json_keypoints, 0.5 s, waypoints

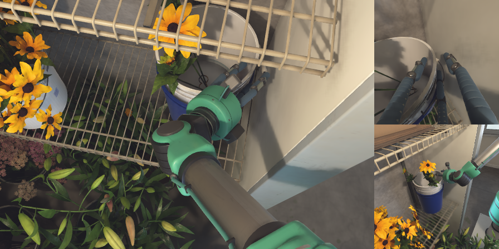R 289 -640 321, -42 -80 -42, -80 11 59, 54. Camera 363 -232 1065, 6 -33 -94, -98 -20 1
{"arm": {"points": [339.2, -543.3, 371.9, 318.3, -643.7, 299.4, 258.8, -635.3, 343.1]}}

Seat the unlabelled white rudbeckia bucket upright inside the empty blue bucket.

{"arm": {"points": [349.3, -519.4, 442.8, 329.1, -620.1, 370.1, 268.3, -611.5, 414.7]}}
